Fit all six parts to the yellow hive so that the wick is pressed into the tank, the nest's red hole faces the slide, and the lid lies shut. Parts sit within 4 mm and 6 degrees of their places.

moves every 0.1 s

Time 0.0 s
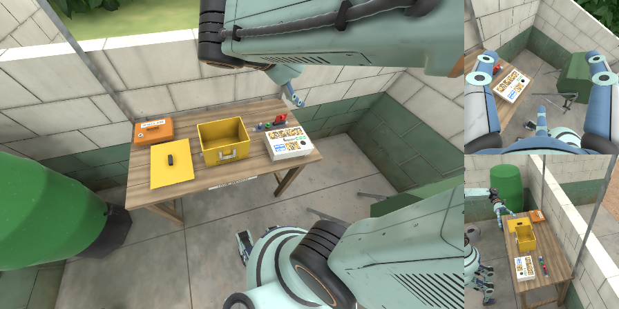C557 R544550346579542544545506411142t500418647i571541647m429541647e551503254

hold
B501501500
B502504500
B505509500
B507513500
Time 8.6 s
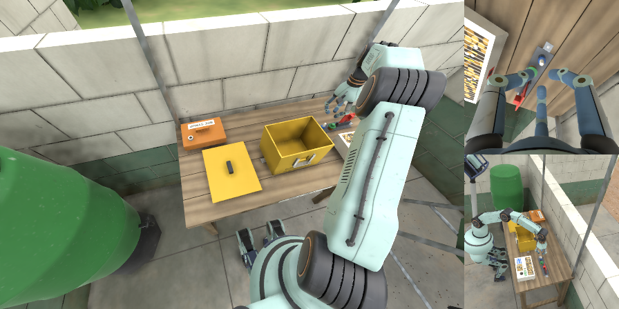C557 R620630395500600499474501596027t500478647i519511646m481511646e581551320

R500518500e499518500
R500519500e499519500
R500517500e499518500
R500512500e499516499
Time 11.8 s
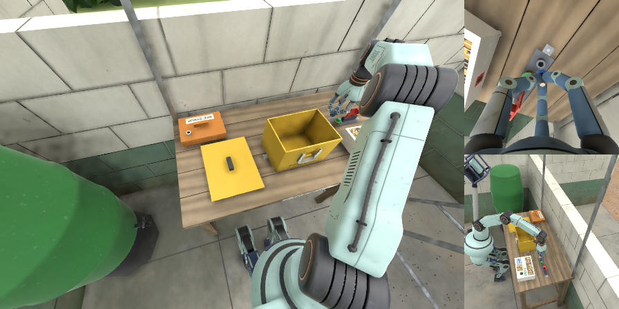C557 R620624394501600503469498595004t500492645i509505646m491507646e579546316

R476454496505487497500
R466460494507482496500
R460467492508478495500
R454475492509475493500
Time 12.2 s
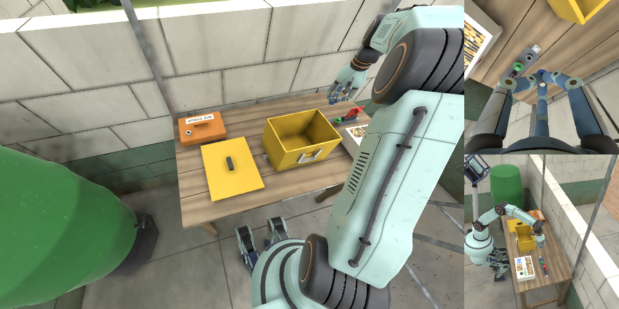C557 R606606392505599514446491583004t500492645i509505646m491507646e568528305

R451482492509473493500
R450489492508471493500
R448493492507470493500
R448498492505471493500
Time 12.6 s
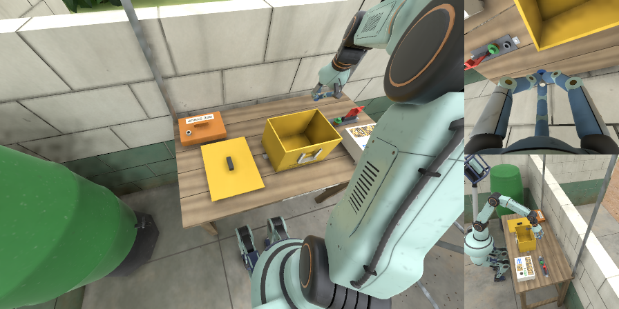C557 R584600389507596529415490552004t500492645i509505646m491507646e555516290

R447500492503470493500
R447503492501471493500
R447505493500471494500t500532474i459478453m540474453
R447507493500470494500
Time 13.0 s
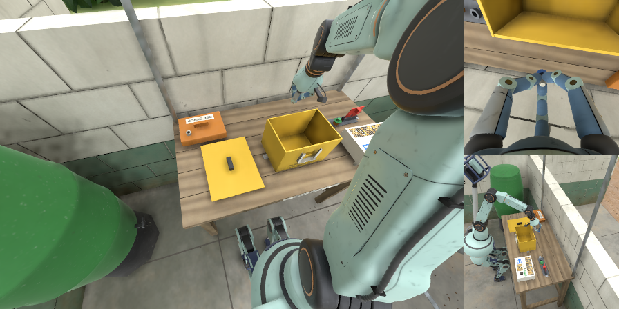C557 R561601385503594534400500509004t500492645i509505646m491507646e548512283

R448508493500471494500
R448508493499471494500
R447508493500470494500
R447508493500470494500
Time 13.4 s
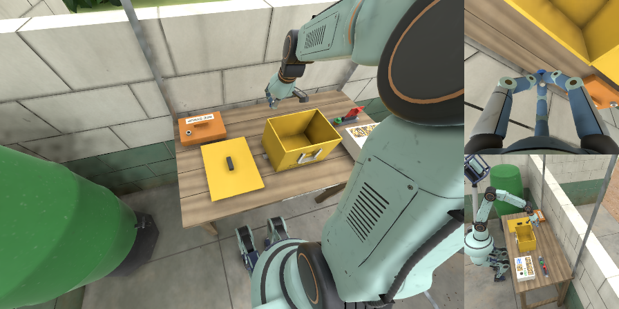C557 R537605382497594534407510465004t500491645i509505645m491506646e544511281

R448508493500471494500
R448508493501471494500
R448508493500470494500
R448508493498471494500
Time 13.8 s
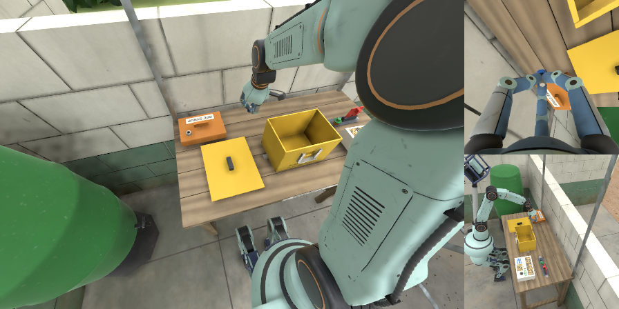C557 R514608379492594532432519429004t500491645i509505645m491506646e540512282

R448509494497471493500
R447508495495470493500
R448508495494470493500
R448508494493471493500
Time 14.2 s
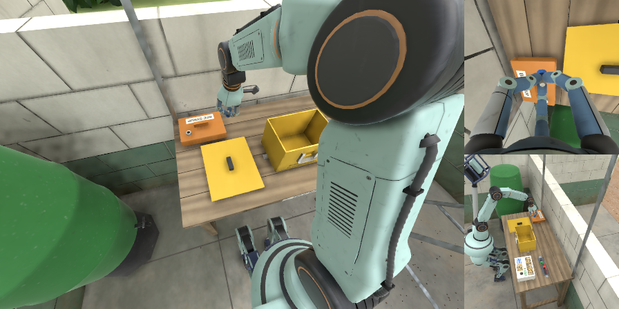C557 R491612376491597521473518406004t500491645i509505645m491506646e532518290

R448507494492472493500i458479453m540475452
R448508495492475493500
R447509495492478494500
R446509494493482495500
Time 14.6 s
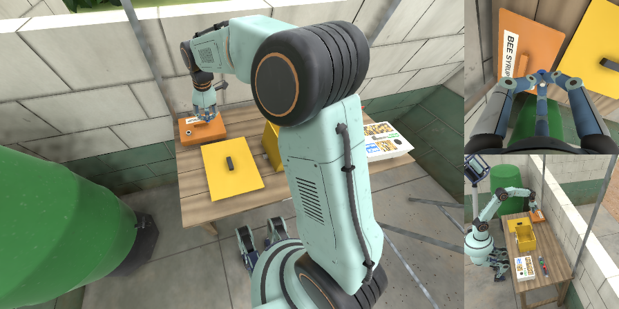C557 R468616373496600507512507401004t500492645i509505645m490506646e518529299

R448508494494486497500
R454511494496491498500
R463514495498495499500
R478515498
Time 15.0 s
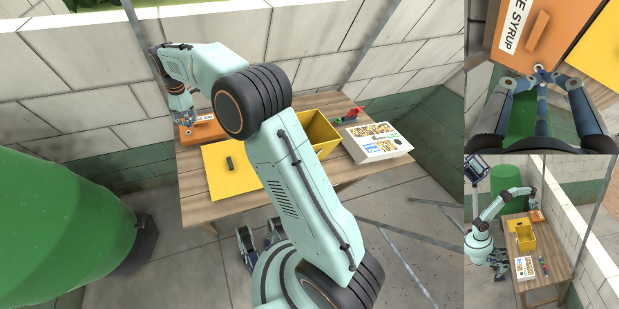C557 R449621370501600500527500404004t500492645i509505645m490506646e505543305

R493514500
R500509500
hold
R500500500
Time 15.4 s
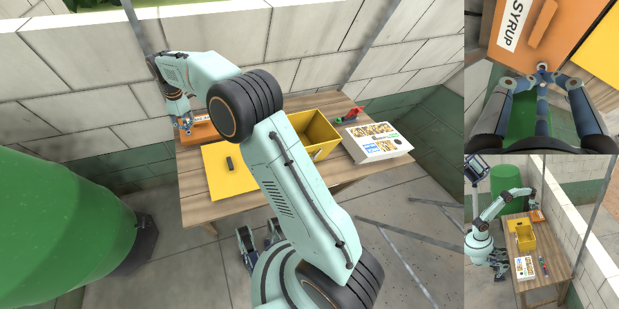C557 R447625369500600500527500404004t500492645i509505645m490506646e503545305

hold
R500500501t500531475m540474452
R500502501499500500500
R500505501498500499500
R501506501497500499500
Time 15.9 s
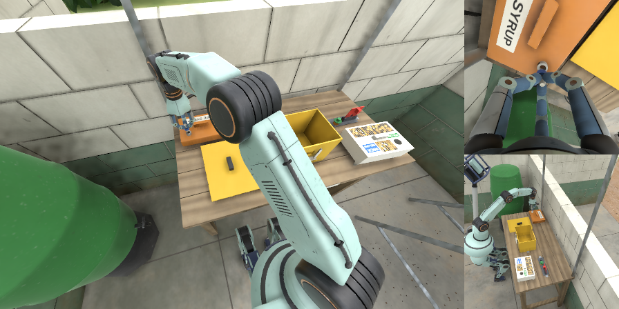C557 R446626370500600499527499404004t500491645i509505645m490506646e503546306

R501506501
R501506501
R500506500
R500505500
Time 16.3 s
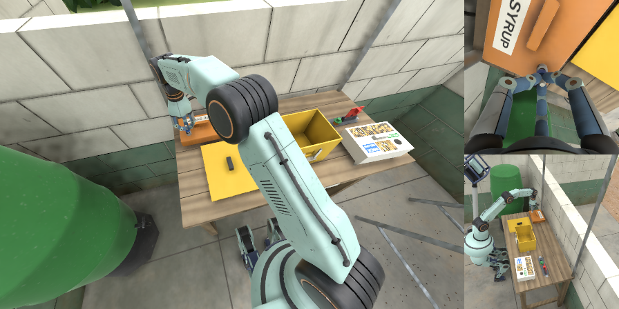C557 R447628370501600497527497404004t500491645i509505645m490506646e502548307

R500506500
R500506500
R500505500
hold
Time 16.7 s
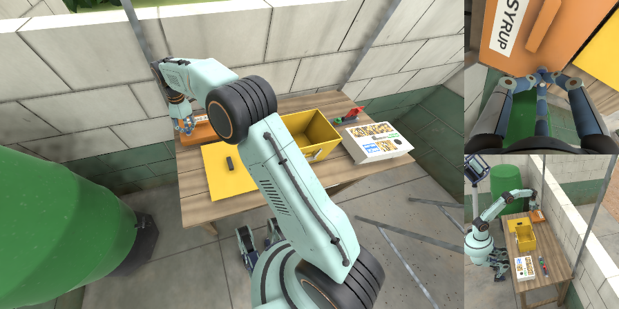C557 R447630370501600497527497404004t500491645i509505645m490506646e502549307

hold
R500503501
R500506501
R500509500
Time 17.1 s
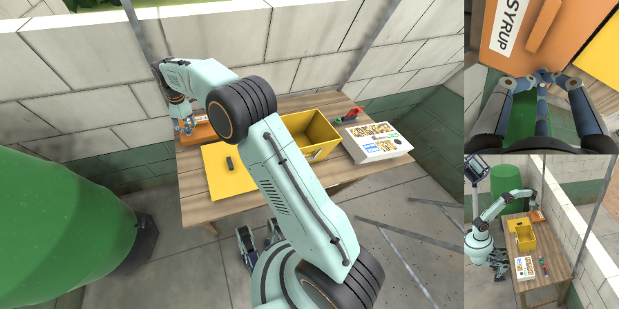C557 R447631370501600497527497404004t500491645i509505645m490506646e502549308

R499512500
R499515500
R499515501t500533473i460477455m540476455
R499516501
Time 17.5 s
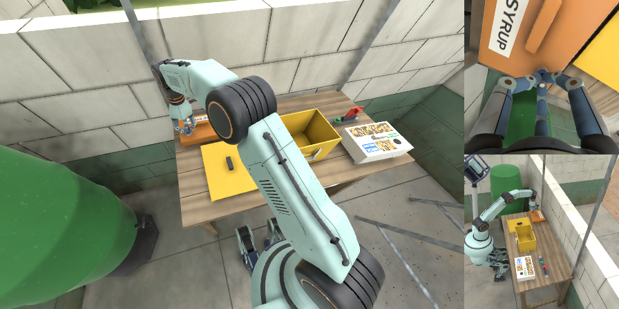C557 R446631371500600497527498404004t500492644i509505645m490506645e502549308

hold
hold
R499511500
R499506500
R499502501
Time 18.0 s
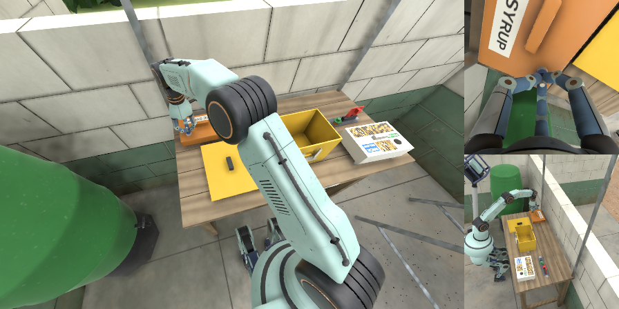C557 R447631370501600497527497404004t500491644i509505645m490506645e502549308

R499499501
R499498500
hold
hold
R499498501t500519488i475486481m525485481
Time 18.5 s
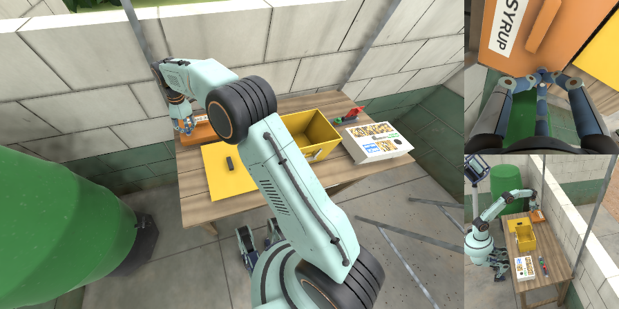C557 R447631370501600497527497404004t500491644i509505645m490506645e502549307

R499497501t500500499i499500500m501500500
Rt500498500i501501500m499501500
R500498500t500496500i503502500m497502500
Rt500492500i506503499m494503499
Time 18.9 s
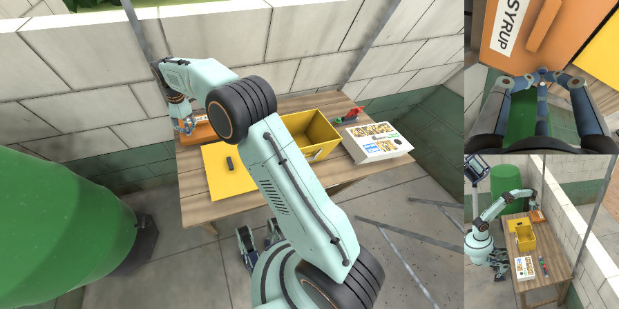C557 R447630370501600497527497404011t500488645i512507646m488508646e502549307

R500498500t500490501i507504500m493503500
R500492500500501500500t500493501
R501485500500504500500t500493501i506504501m494503501
R502485501501512501500t500488501i511506501m489506501
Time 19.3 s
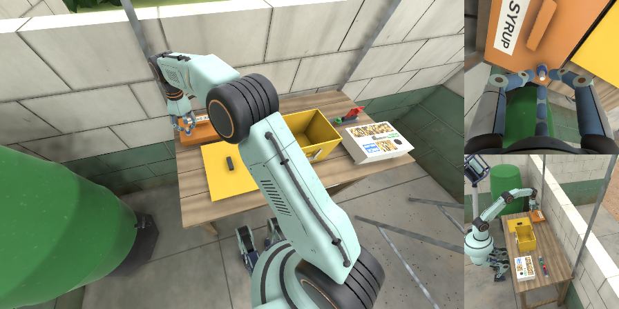C557 R447626370500600497522497403029t500478646i520511647m480511646e503548307

R503489503502520501500
R504493505502526502500i507504500m493504500
R504495505502529502500t500497500
R504497505502530503500
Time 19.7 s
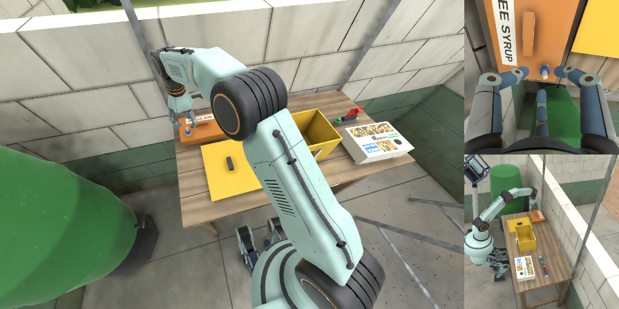C557 R448623372497600501482500402048t500468647i528516647m472516647e505544306

R504498505502530503500
R505499505501529503500
R504499505500530503500
R504499505499530503500
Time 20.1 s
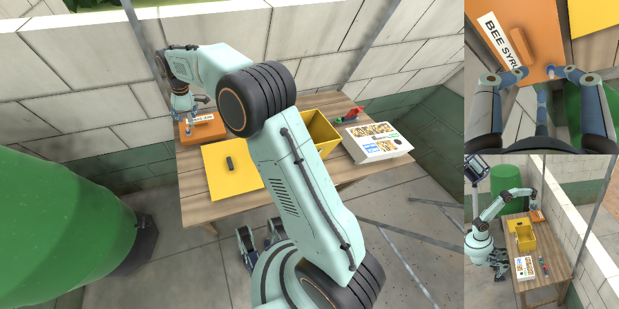C557 R450622375494600504441500419049t500468647i528516647m472516647e507542305

R504499505498529502500
R504499505498529502500
R504500505498529502500
R504500505498530502500
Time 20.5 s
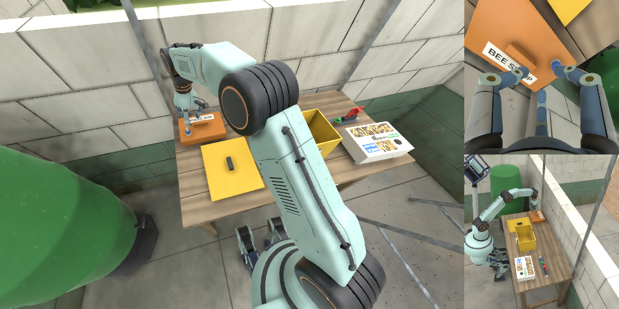C557 R452622377492600504412495453049t500468647i528516647m472516647e509542306

R504500505498530503500
R504499505498529503500
R504499505497530503500
R504500505497530503500
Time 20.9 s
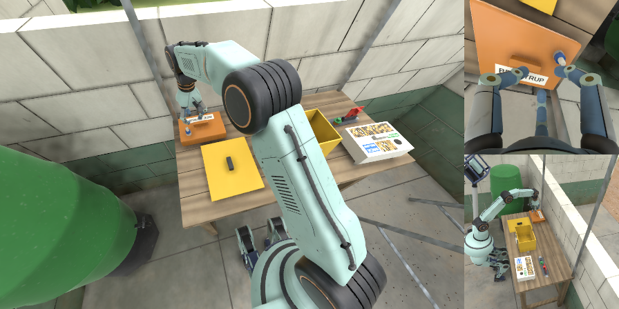C557 R454622379490599504401490497049t500468647i528516647m472516647e510542307

R504500505498530503500
R504499505498529502500
R505499505497529502500
R504500505496529503500
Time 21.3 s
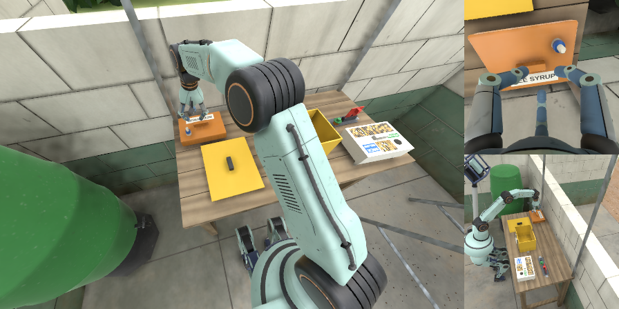C557 R456621381489599505410488541049t500468647i528516647m472516647e511542308

R504500505496529503500
R504500505496530502500
R504500506496530501500
R504500506496530501500
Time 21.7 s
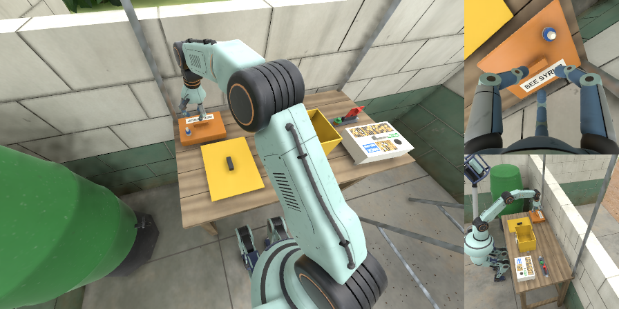C557 R457621384488599504437489577049t500468647i528516647m472516647e512543309

R504502506496528501500
R505504506497526501500
R504506505498523501500
R503509503498515500500
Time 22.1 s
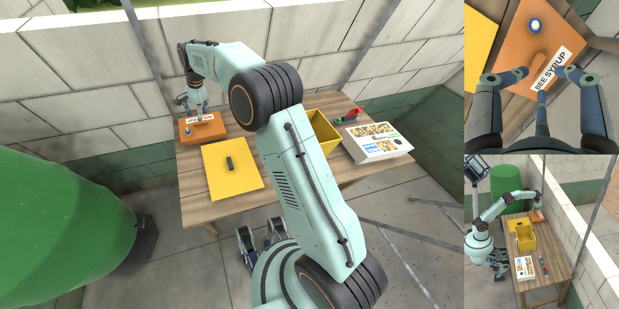C557 R459623386488599504469492595049t500468647i528516647m472516647e512544311

R501512502499508500500
R500509501
hold
hold
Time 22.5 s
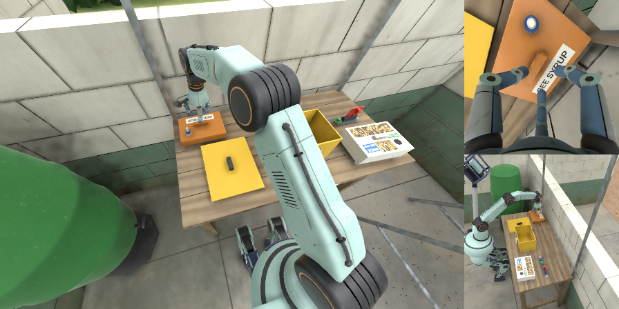C557 R459626386488599504473493596049t500468647i528516647m472516647e512546311

R500500500
R500501500
R500506501
R501512501
R501517501
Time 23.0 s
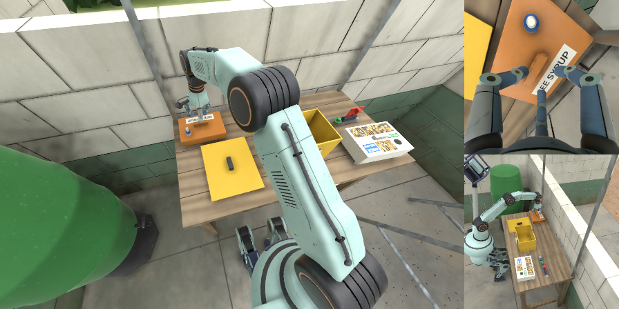C557 R459629386488599504473493596049t500468647i528516647m472516647e512547312

R500518501
R500515500
R500511500t500505500i495497500m504497500
R500506500
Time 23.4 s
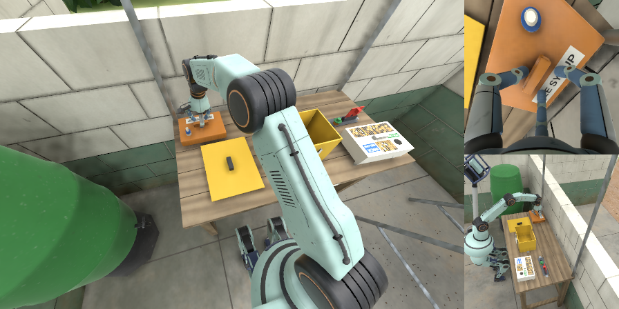C557 R459635387488599504473493596047t500468647i527516647m472516647e511549313

R500502500t500505500m504497500
Rt500505500i495497500m505498500
Rt500499500i495497500m505498500
Rt500499500i495497500m505498500
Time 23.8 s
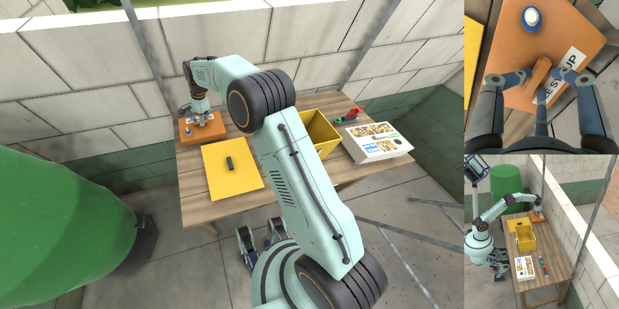C557 R459636387488599504473493596035t500472647i521512647m478513647e511549313

Ri495497500m504497500
R500500500499501500500i495497500m504497500
R500500500i495497500m504497500
R500500500500500500500i495497500m505497500
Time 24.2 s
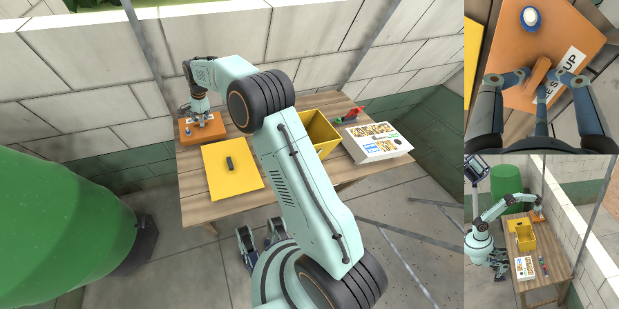C557 R459636387488599503474494596028t500471647i516509647m483510647e511549313

R500500500i495497500m505497500
Ri495497500m505497500
Ri495497500m505497500
Ri495497500m505497500
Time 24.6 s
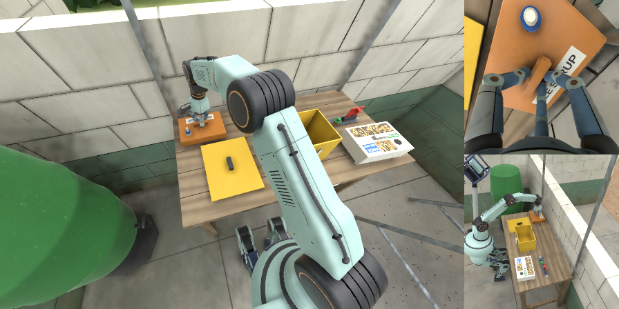C557 R459636387488599503473493596020t500471647i510506647m488507647e511549313

Ri494497500m505497500
Ri495497500m505497500
Ri496498499m505497499
Rt500516494i481489486m519490487
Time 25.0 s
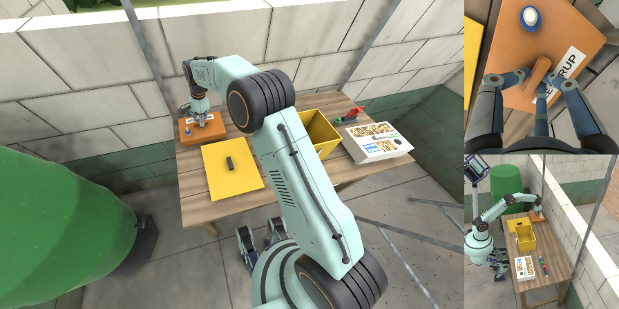C557 R459636387488599504473493596013t500471647i506503648m493504648e511549313

Rt500531484i466480466m533481467
Rt500540474i458476446m541477448
R500498500i459477448m540478451
R500488500
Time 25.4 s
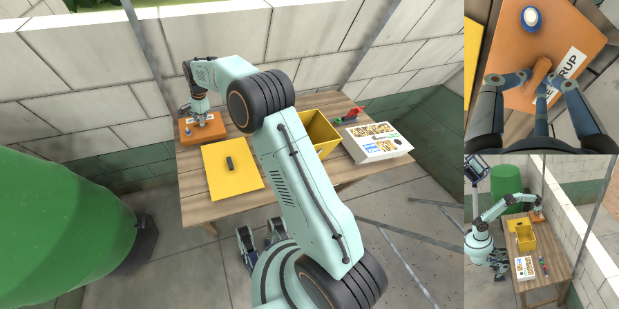C557 R459636386488599503473494596007t500475645i504502646m495502645e511549313

R501476500500501501500t500537476
R505458498500506501500
R511443496500512500500
R517442493500520500500
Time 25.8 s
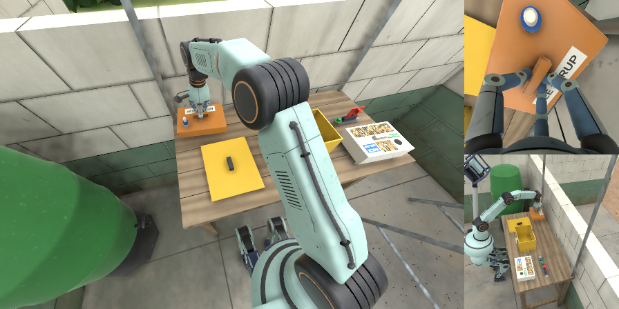C557 R462619386488599505486493599007t500475645i504502646m495502645e514542310

R523451491499527501500
R526460490498530501500
R527466489499531501500
R529472489499531501500i460477449
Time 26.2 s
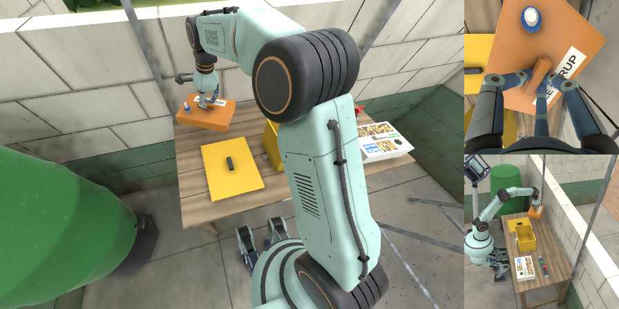C557 R473604382490599509531494595007t500475645i504502646m495502645e521530301

R531475488499531501500
R531479488499531501500
R532480488499531501500
R533482487499531501500
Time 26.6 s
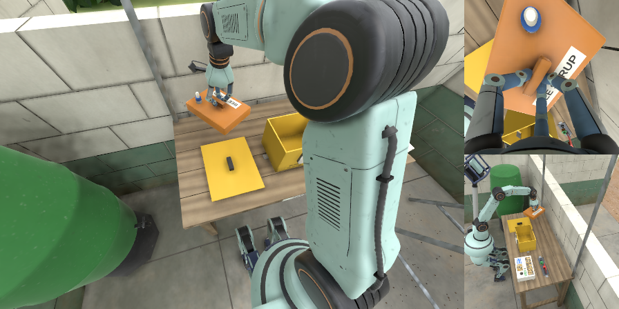C557 R487597377494599512571496571007t500475645i504502646m495502645e529521293

R534484487499531501500
R534486487499530501500
R534486487500530502500
R534487487500531502500
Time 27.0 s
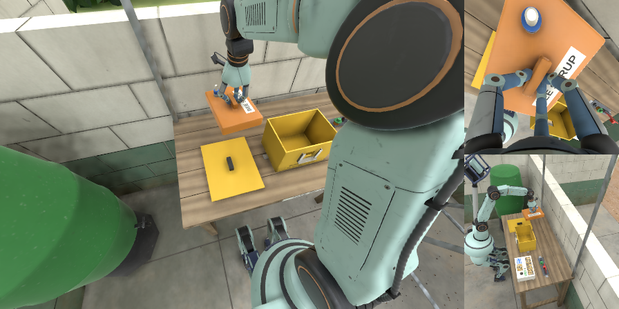C557 R502593372498599514595498532007t500475645i504502646m495502645e536514284

R535489487500531501500
R535490487500531501500
R534491487501530501500
R534491487501531501500
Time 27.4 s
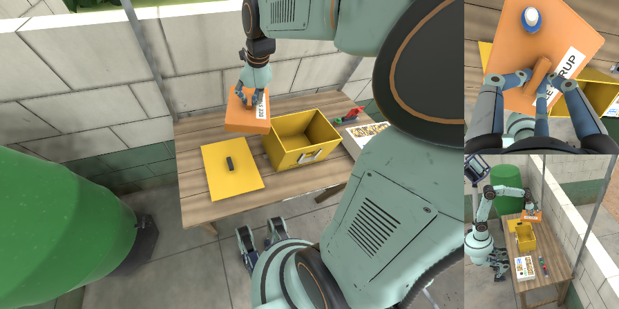C557 R518591367503599515599499485007t500475645i504502646m495502645e541510276

R535491487501531501500
R535491487501531501500
R534491487501531501500
R534491487501531500500
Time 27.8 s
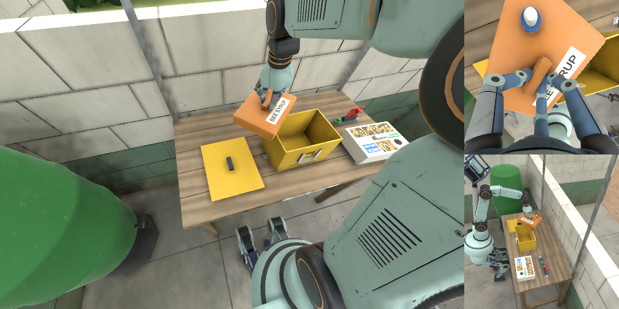C557 R533589361509599513581501442007t500475645i504502646m495502645e544507270

R535491487501531500500
R536490487501531500500
R538490486501530500500
R542490485502527500500
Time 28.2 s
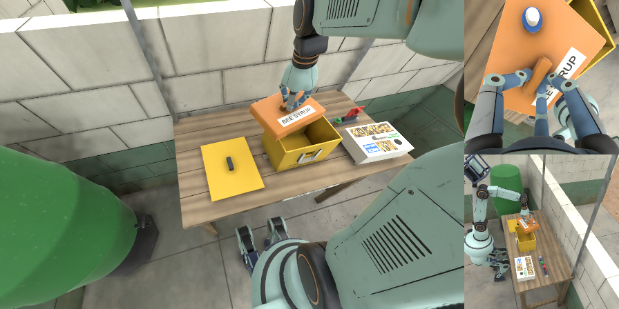C557 R550587356514599509547501412007t500475645i504502646m495502645e545506265

R545491484502524500500
R541494485501517500500
R531499488500508499500
R517505494500503499500t500537476
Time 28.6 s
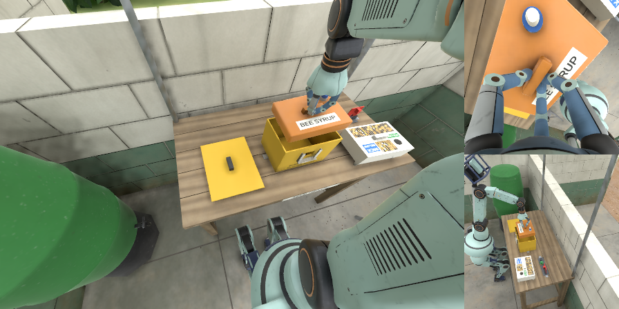C557 R566587350516599506526502404007t500475645i504503646m495503645e546505262

R506509497
R500505499
hold
R499495500
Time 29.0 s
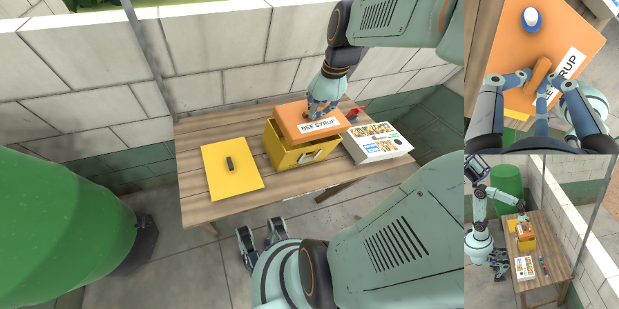C557 R567590350516599506526501404007t500475645i504502646m495503645e546505262

hold
R499497500
R499504501502499500500
R499510501
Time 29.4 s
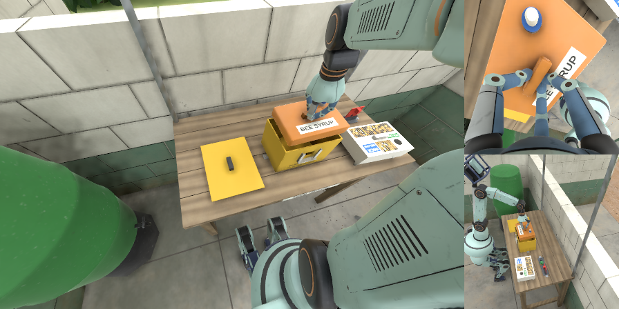C557 R567592350516599507527502404007t500475645i504502646m495502645e546505263

R499509500
R499506499
R498501497
R497498494
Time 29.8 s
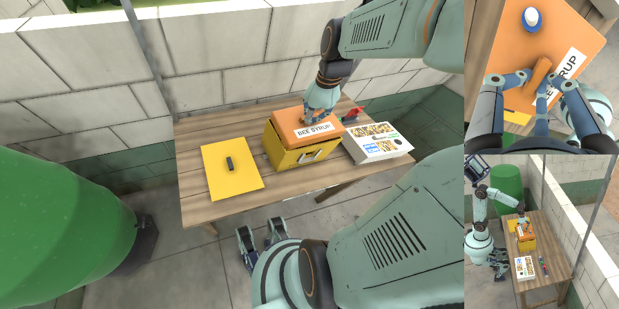C557 R566596350516599507527502404007t500475645i504502646m495502645e546505264

R498498495
R499501498
R500503500
R500502501
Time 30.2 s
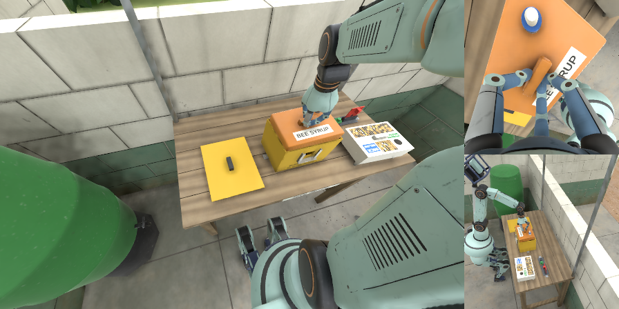C557 R566599349516599507527502404007t500475645i504502646m495502645e546505263

R499499500
hold
hold
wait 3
R500495499
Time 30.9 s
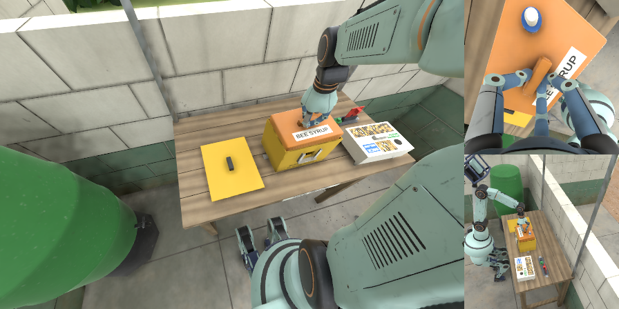C557 R566600349516599507527502404007t500475645i504502646m495502645e546505264

hold
hold
R500505500499500501500
R501516501497500501500
